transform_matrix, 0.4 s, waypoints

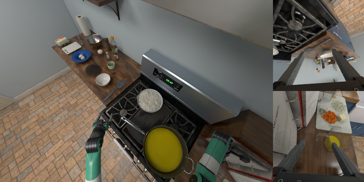R 78 -500 151, -59 -31 -75, -59 80 14, 79. L 449 199 162, 73 0 -68, 0 100 0, 80. Base. Camera 264 -8 841, 47 -6 -88, -12 -99 0
right matrix: -0.556 -0.588 -0.588 0.078 -0.520 0.798 -0.305 -0.500 0.648 0.136 -0.749 0.151; gripper: 0.079
left matrix: -0.680 0.002 0.733 0.449 0.002 1.000 -0.001 0.199 -0.733 0.001 -0.680 0.162; gripper: 0.080
base: 0.000 0.000 0.000

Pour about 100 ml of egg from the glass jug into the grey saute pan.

right matrix: -0.554 -0.584 -0.593 0.079 -0.519 0.800 -0.302 -0.500 0.651 0.141 -0.746 0.157; gripper: 0.080
left matrix: -0.680 0.002 0.733 0.449 0.002 1.000 -0.002 0.199 -0.733 0.000 -0.680 0.162
